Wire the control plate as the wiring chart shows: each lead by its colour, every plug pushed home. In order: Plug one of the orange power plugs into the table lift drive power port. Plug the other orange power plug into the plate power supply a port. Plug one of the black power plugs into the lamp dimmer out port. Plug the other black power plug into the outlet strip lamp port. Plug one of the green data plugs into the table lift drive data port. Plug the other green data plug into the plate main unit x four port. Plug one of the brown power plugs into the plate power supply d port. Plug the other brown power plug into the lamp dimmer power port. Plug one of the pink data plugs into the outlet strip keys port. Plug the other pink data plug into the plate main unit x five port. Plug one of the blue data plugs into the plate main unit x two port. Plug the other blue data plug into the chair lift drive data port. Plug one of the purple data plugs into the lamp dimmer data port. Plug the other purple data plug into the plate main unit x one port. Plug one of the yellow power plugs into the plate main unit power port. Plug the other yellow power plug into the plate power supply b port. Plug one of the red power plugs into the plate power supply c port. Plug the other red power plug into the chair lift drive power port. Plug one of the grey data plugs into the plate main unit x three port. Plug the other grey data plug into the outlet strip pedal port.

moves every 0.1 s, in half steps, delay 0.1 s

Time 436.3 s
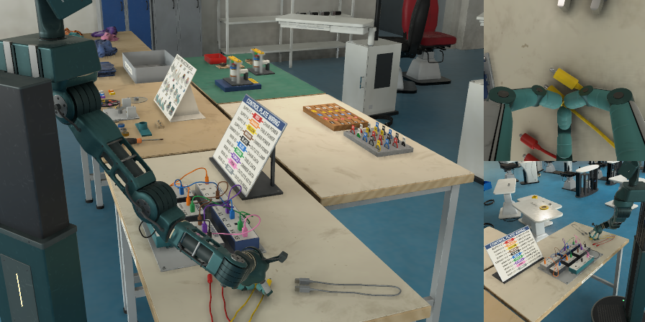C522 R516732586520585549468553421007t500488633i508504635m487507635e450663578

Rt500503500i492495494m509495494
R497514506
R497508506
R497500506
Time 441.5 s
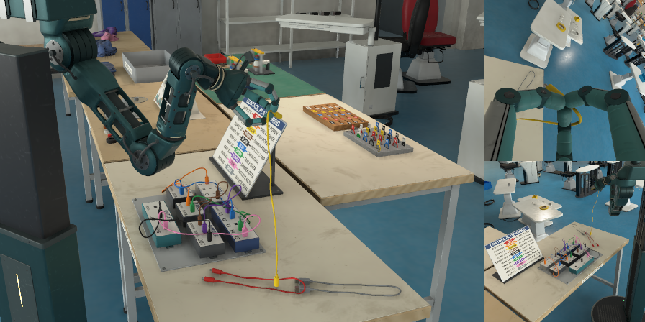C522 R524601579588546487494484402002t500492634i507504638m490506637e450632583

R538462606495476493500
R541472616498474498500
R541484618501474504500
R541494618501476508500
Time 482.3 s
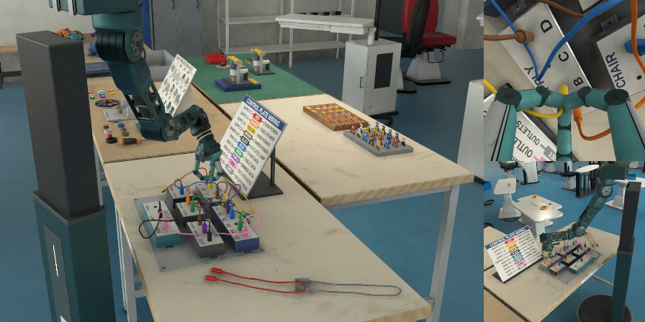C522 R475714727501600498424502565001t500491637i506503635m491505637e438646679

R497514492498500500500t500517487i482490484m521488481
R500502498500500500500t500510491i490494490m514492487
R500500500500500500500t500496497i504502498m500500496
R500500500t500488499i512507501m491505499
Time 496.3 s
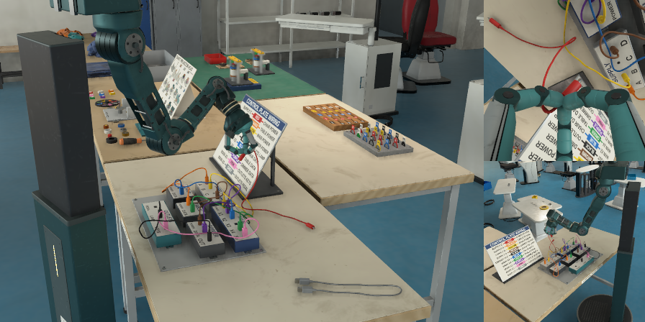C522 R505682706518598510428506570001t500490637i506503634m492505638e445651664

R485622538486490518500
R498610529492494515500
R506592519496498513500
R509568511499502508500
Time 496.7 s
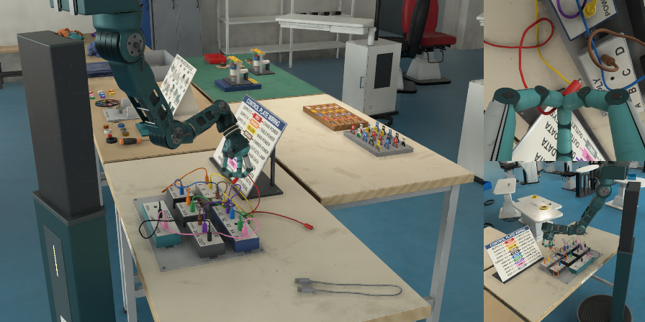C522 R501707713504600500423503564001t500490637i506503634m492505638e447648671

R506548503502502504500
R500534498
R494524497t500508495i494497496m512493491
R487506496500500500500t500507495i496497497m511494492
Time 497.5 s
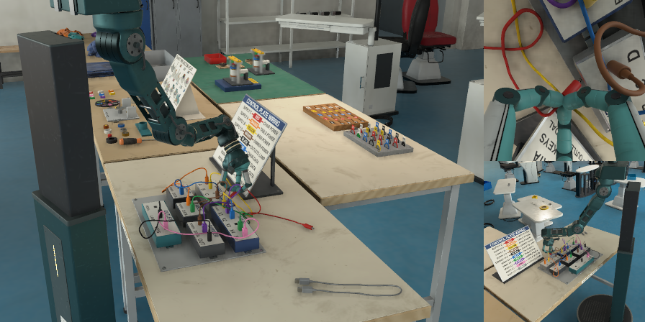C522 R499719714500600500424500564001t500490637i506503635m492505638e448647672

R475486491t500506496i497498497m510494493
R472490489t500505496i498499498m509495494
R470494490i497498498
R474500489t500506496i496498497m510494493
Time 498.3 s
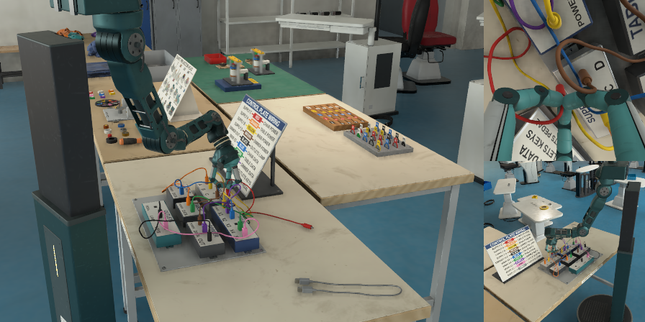C522 R490714711501600500424500565001t500489637i505503635m492505639e441651666

R502474500
R500482498t500508494i494497495m513493490
Rt500507496i496497497m511494492
R500500500
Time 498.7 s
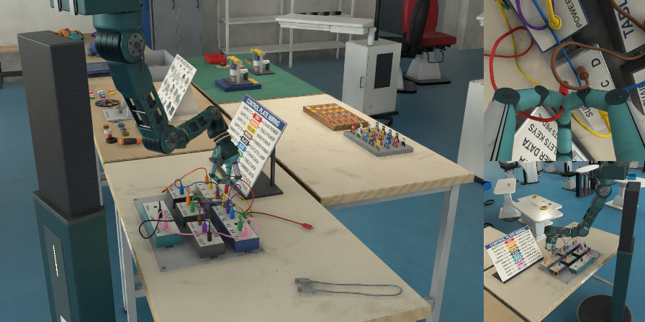C522 R490710711500600500424500564000t500490637i505503634m492505639e441651666

R502500502t500507495
R502494504t500508495i495497496m512493491
R503476512502500498500t500508494i494497495m512493490
R499456522505502493500
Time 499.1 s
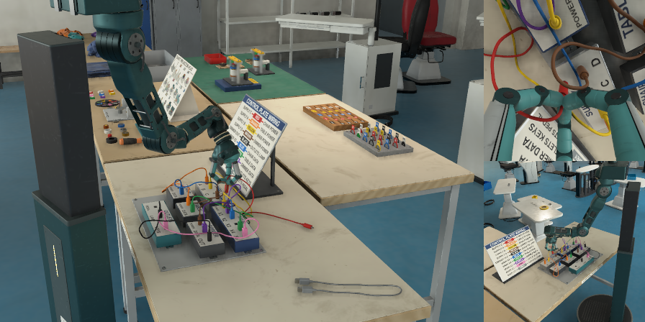C522 R491710711500600500424500564000t500490637i505503635m492504639e442651666

R480442533507502489500
R456444536509502489500
R437470526507500489500i494496495m513493489
R431500515507500491500t500509493i492496494m514492488
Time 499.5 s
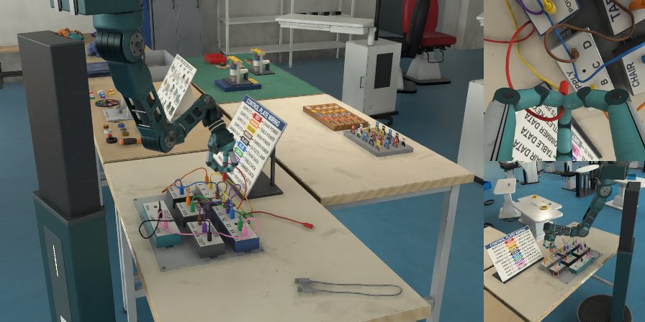C522 R487699717507600505424502566000t500490637i505503635m492504639e439651668

R446520505t500510493i491495493m515491487
R468526502504500498500
R486532502
R496538501
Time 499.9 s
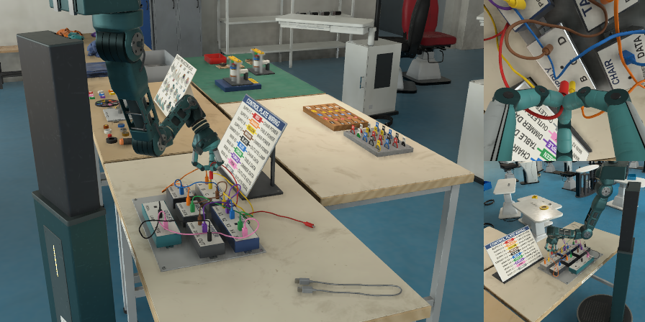C522 R476701719512599508425503566000t500490637i505503635m492504639e433653665

R500538500
R502534500
R507522495
R513510492
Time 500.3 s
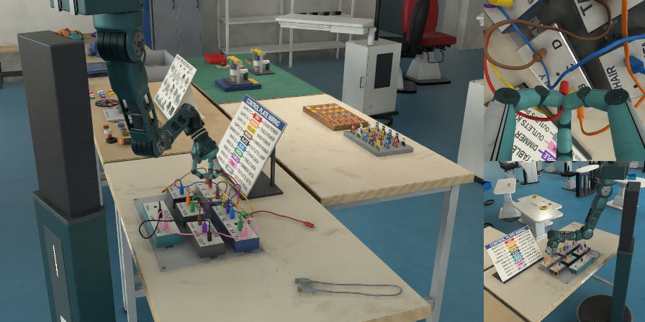C522 R475709719511599508425503566000t500490637i505503635m492504639e433654664

R515504490
R515500490
R511500495
hold
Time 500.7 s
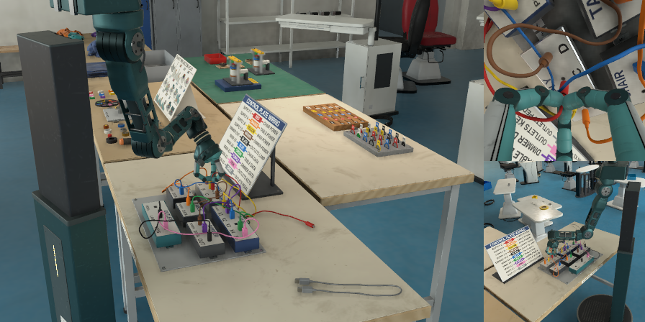C522 R478710717511599509424503565000t500490637i505503635m492504639e433654663

R500500500
hold
Rt500513490i489493490m518490483
R500504500t500514489i487492488m520489481
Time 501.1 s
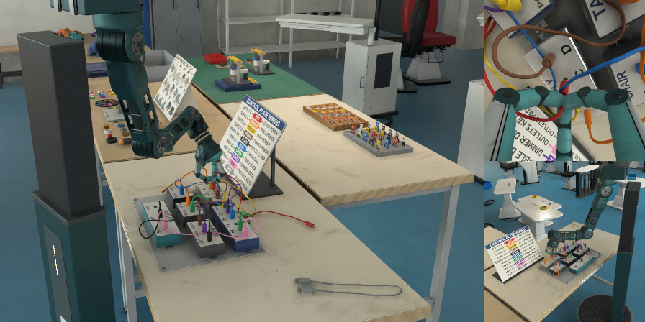C522 R479710717511599509424503565000t500490637i505503635m492504639e433654663

R498508498502500500500
R498508498
R500506498
R500508500
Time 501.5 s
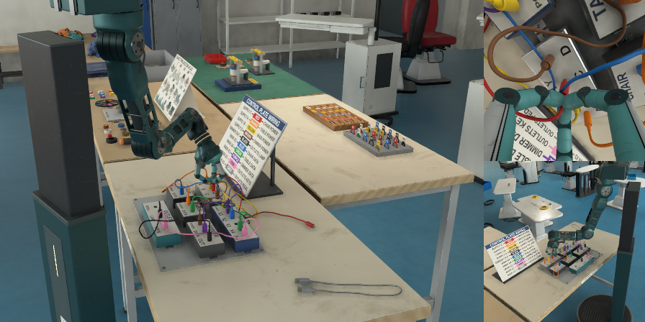C522 R478711717512599510425502566000t500490637i505503634m492504639e433654662

R500508500498500502500
R500508500493500507500
R502510498488500514500
R501514496484500518500
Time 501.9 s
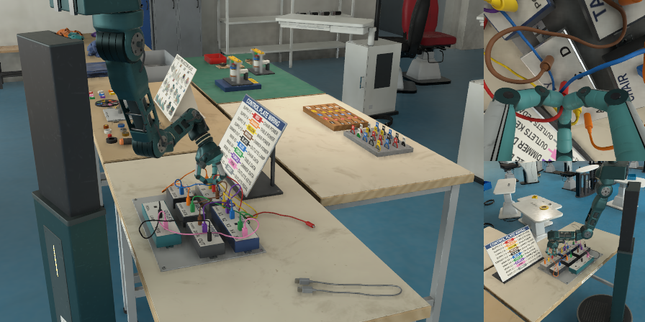C522 R479712717509599507425502566000t500490637i505503635m492504639e434654663

R499516494484500518500
hold
hold
hold
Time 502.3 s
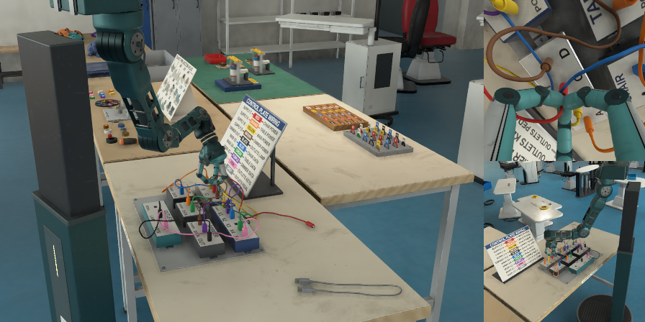C522 R479713717501600500424500565001t500490637i505503635m492505639e438651669

R495516489496500502500t500516488i485491486m522487479
R492520487495500505500t500517487i483490484m523487477
R492524485493500505500t500517486m524486476
R492528485
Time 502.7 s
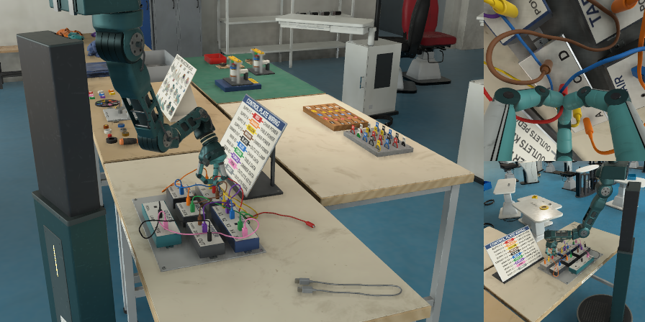C522 R478713716500600500424500566000t500490637i505503634m492505638e437651668

R495526489m524486477
R492528487
hold
hold
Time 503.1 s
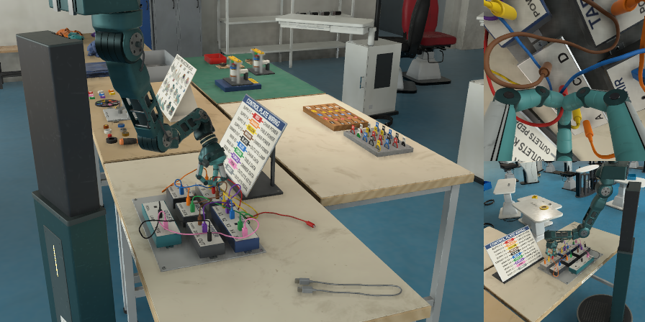C522 R478714716500600499424500566000t500491636i505503634m492505638e438651669

R495532489493500505500
R497534488
hold
R495532489
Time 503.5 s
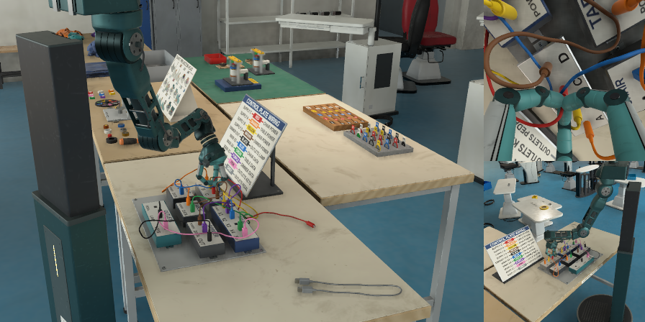C522 R479714716500600499424501566000t500490636i504503633m492505637e438651669

hold
hold
R497516492496500502500t500514489i487492488m521488481
R498502498500500500500t500504495i497498496m509495491
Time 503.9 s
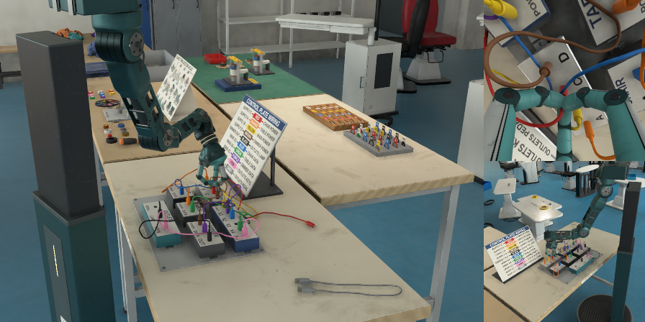C522 R479714716500600499424501566000t500490636i504502633m492505637e438651669

R500500498t500492500i510506502m495503498
R500498498t500488501i514508503m489506499
Rt500487501i516509504m488507500
R500490500t500489501i510506502m488507501
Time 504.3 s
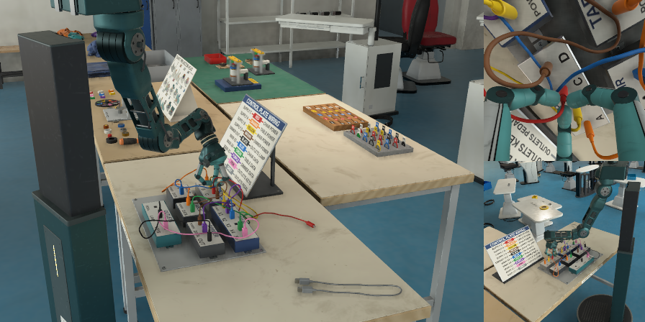C522 R479714716500600499425501566016t500482636i513508635m487508635e438651669

R500470500t500497500i503502501m492505501
R500446502t500501500m494503501
R500430502m499500501
R504426501504504499500m503498500
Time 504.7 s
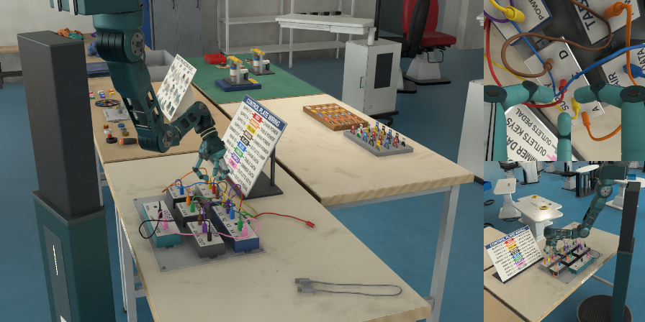C522 R478706716500600499425501566031t500477636i519511637m477513636e437651668

R524446499520524496500
R548470498539548491500m503498500
R562482496547560492500
R564480496547564492500
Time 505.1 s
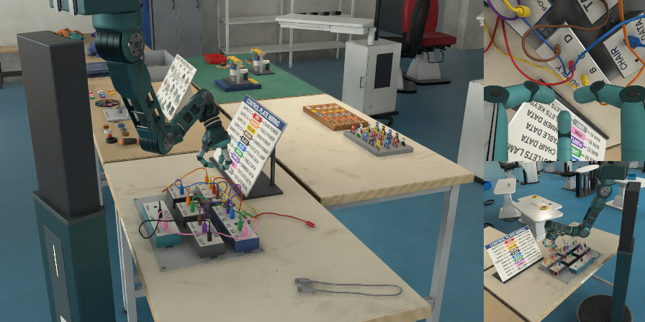C522 R485696716506598517441489580028t500478636i519511637m480511636e439652666

R566478496545566492500
R564476494545566492500
R565472492544568494500
R565472490544568494500
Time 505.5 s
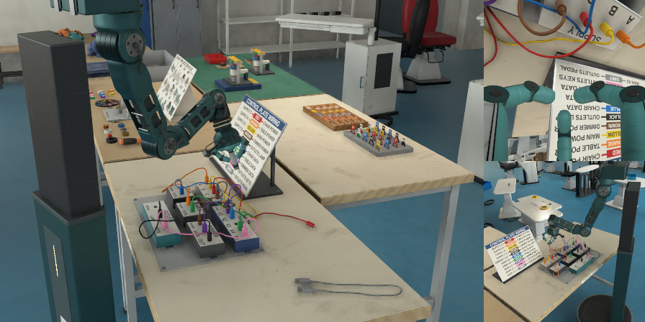C522 R499691716525587542482462591028t500478636i519511637m481511637e441653660

R567470487544568496500
R567468487542568497500
R567464487542568497500
R567462487542570499500
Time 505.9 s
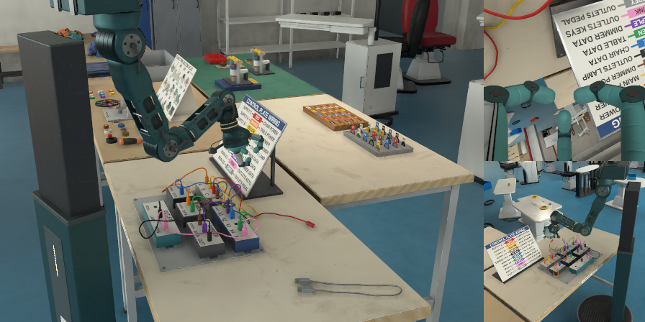C522 R514683714550572548522436573028t500478636i519511637m481511637e444654657

R566462484542570499500
R568460483544568498500
R568460483544568500500
R568458483544568500500
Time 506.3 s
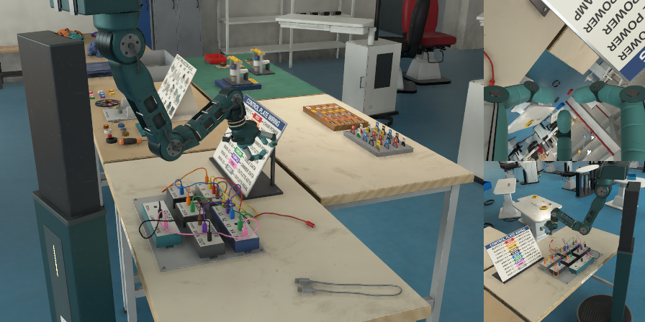C522 R529675711572558538549418531028t500478636i519511637m481511637e447653657

R566458482542568501500
R566456482545568502500
R566454480545566502500
R566454478545566502500
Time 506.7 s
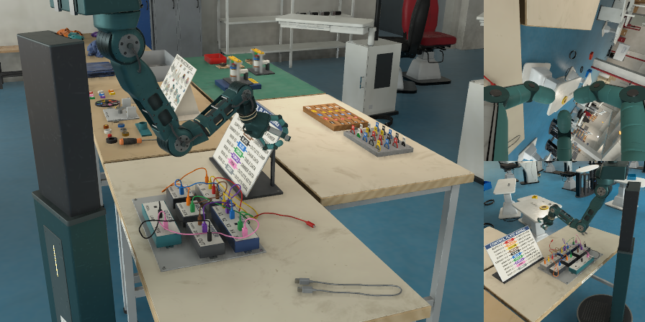C522 R544666706585550516553418478028t500478636i519511637m481511637e454650659

R565452476547566502500
R565452476547566502500
R563452476547566502500
R563452474549566502500
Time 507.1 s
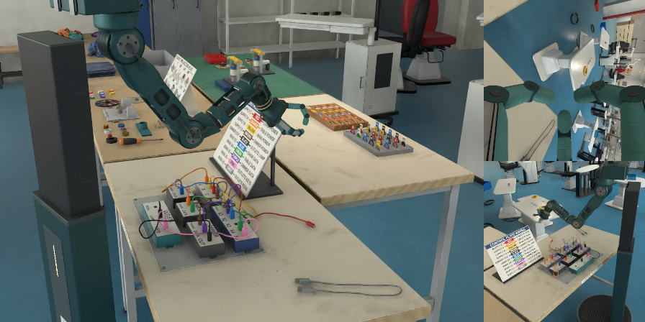C522 R558655701586551491532434432028t500478636i519511637m481511637e463645662

R563450474549564504500
R563450472549564504500
R563450470551564502500
R561450470551562502500
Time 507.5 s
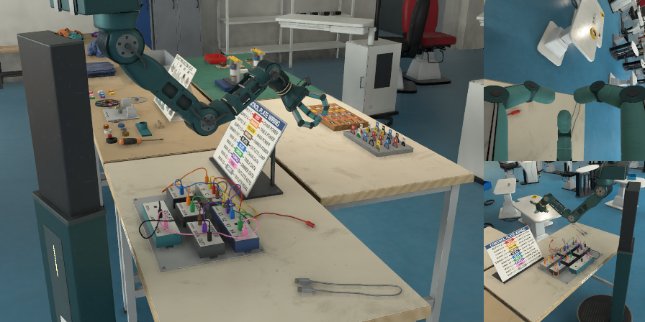C522 R571645695575560472494464407028t500478636i519511637m481511637e474636666

R560448468551560502500
R555452469548556500500
R534470480532536498500
R511488495
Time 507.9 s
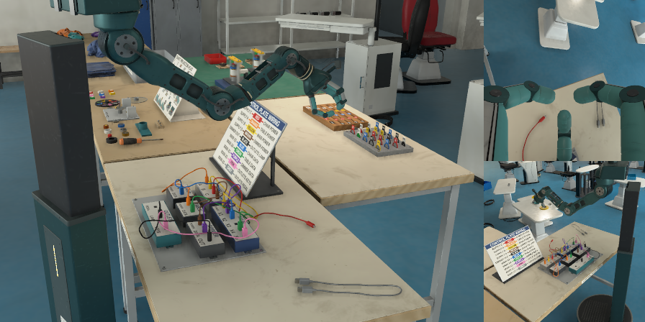C522 R583635688561572466455497411028t500478636i519511637m481511637e485624667

hold
hold
R498502500500500500500
hold
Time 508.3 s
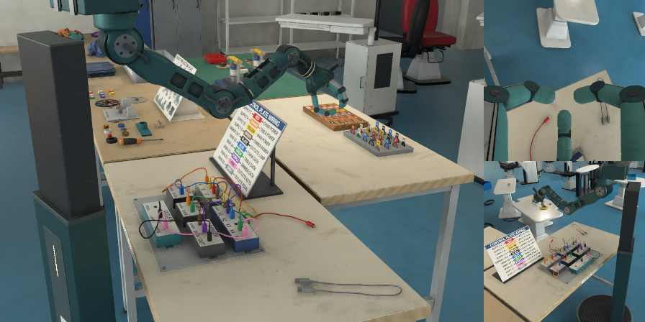C522 R583635688561572467453499412028t500478636i519511637m481511637e486622667

R500504500
R500512500e500512500
R500526500e500528500
R498540500e500540500
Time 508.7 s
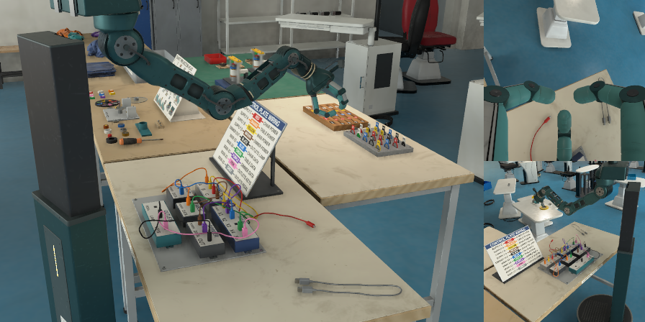C522 R583637688560572467453499412028t500478636i519511637m481511637e486623667

R500550500e498546500
R500554500e498548498
R500550500e500546500
R500544500e500544500
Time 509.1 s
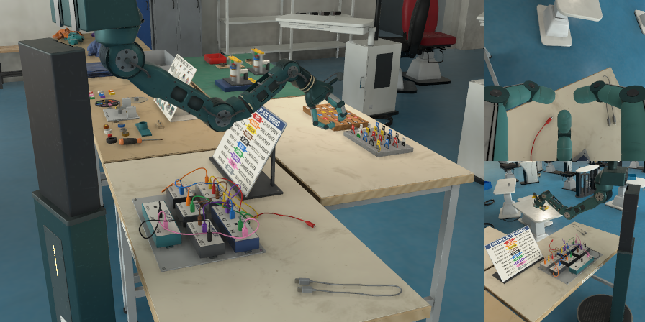C522 R583647688560572467453499412028t500478636i519511637m481511637e486633666

R500542500e500542500
R500542500e500542500
R500542500e500542500
R500540500e500542500
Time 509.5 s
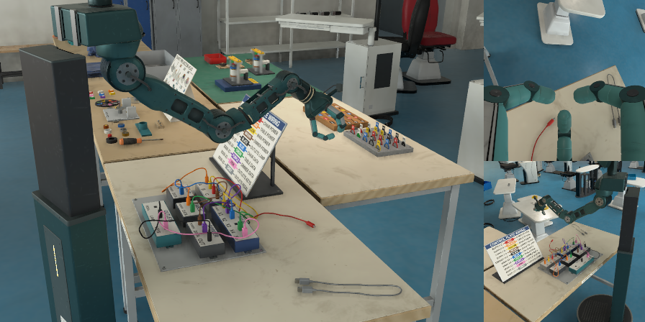C522 R583657688560572467453499412028t500478636i519511637m481511637e486642666

R500538500e500540500
R500538500e500540500
R500538500e500540500
R500538500e502540502
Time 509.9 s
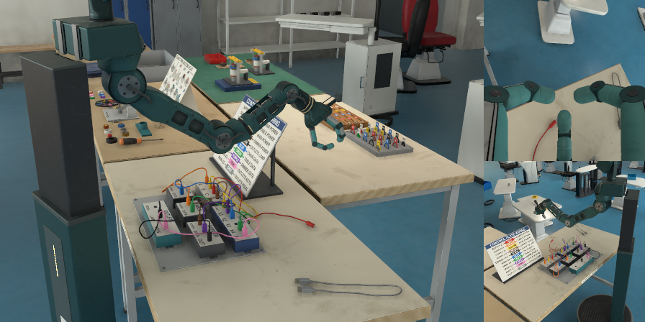C522 R583665688560572467453499412028t500478636i519511637m481511637e486650666

R500528500e504536501
R500514500
hold
hold
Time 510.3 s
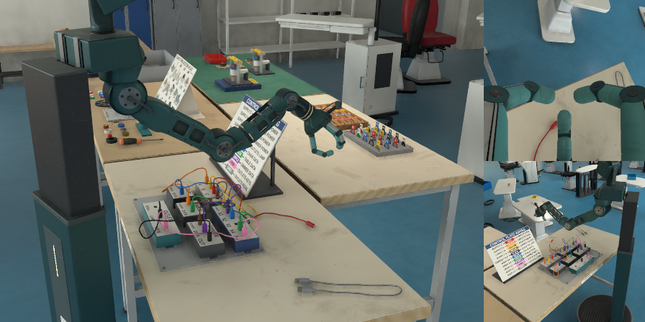C522 R583670688560572467453499412028t500478636i519511637m481511637e486657667

hold
hold
R492526497499500504500
R483550492495500509500
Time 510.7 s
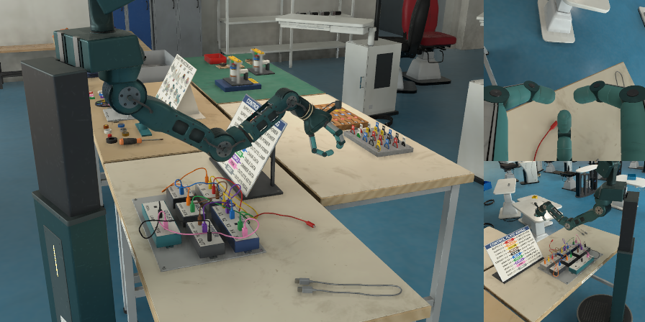C522 R583670688560572467453499412028t500478636i519511637m481511637e486657667

R474572487494500513500
R470584486494500515500
R462602483492502517500
R457610481490502517500
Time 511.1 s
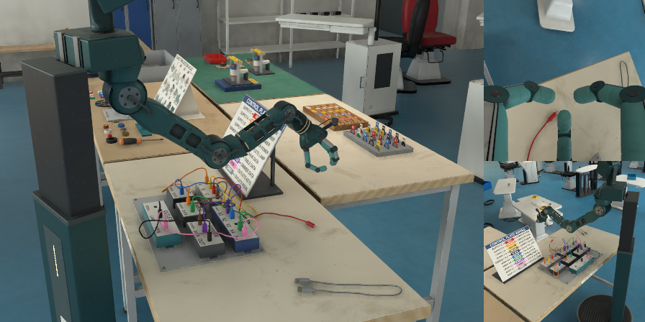C522 R577686685553576463453490412028t500478636i519511637m481511637e483662665

R453614480490500519500
R453614480492500519500
R457604479492500517500
R461592481494500515500
